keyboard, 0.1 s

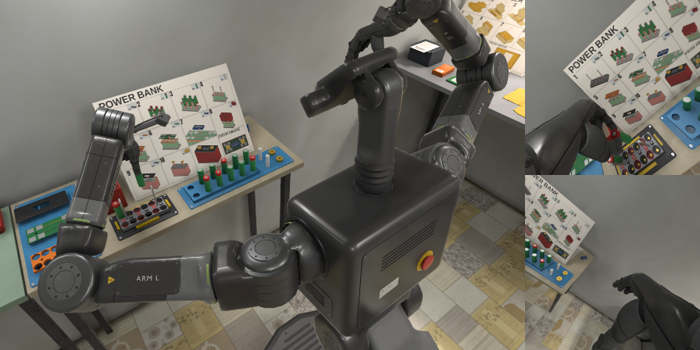R 262 422 879, 0 100 0, -56 0 83, 96, tips 15 -12 123, 21 106 124, 4 106 125, -13 107 122, -28 104 102. L -342 598 690, 1 100 0, 47 -1 -88, 6, tips 15 -32 124, 16 -60 125, 6 -45 63, -10 -43 56, -22 -42 51. Base. Camera 761, -1 67 74, 100 2 0

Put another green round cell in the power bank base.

L> a7 f13 s4 x6
